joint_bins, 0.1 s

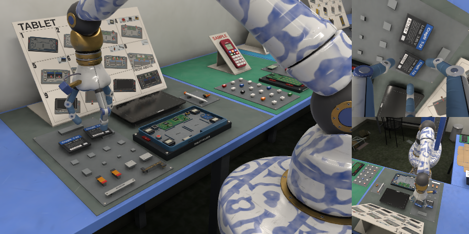R joints -20 44 -9 78 8 58 17, 598 142 46, 0 1 -100, 99 -14 0, 74, tips 0 -45 147, 39 23 146, -39 22 146. Torso joints 413. Base. Camera -84 497 419, 65 -61 -45, -68 -73 -1

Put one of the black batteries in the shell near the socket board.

128 130 128 129 128 125 128 121 128 130 128 126 126 128 130 127 128 128 128 128 128
